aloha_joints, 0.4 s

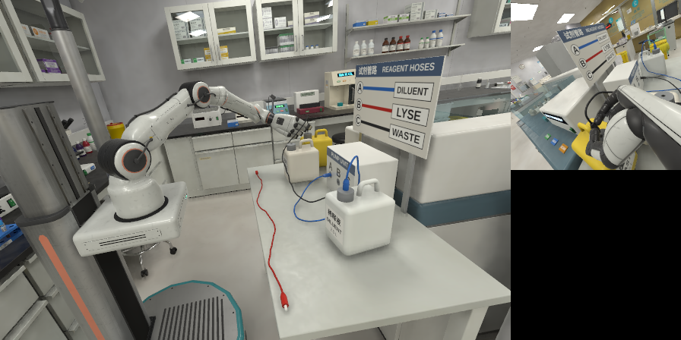R joints -45 59 57 127 -81 25, 821 415 210, 87 15 -47, 18 -98 2, 2, tips 25 50 155, 26 81 157, 9 65 88, -14 62 79, -32 59 72. Torso joints 519. Base. Camera 370 -725 495, 11 92 -38, 98 -17 -11
[-0.785, 1.031, 0.987, 2.219, -1.407, 0.429, 0.01, 0.025, 0.050, 0.155, 0.026, 0.081, 0.157, 0.009, 0.065, 0.088, -0.014, 0.062, 0.079, -0.032, 0.059, 0.072, 0.519, 0.000, 0.000, 0.000]

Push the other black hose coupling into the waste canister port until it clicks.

[-0.785, 1.043, 0.984, 2.214, -1.403, 0.438, 0.00, 0.025, 0.058, 0.151, 0.027, 0.073, 0.153, 0.009, 0.065, 0.088, -0.015, 0.062, 0.079, -0.031, 0.060, 0.072, 0.519, 0.000, 0.000, 0.001]
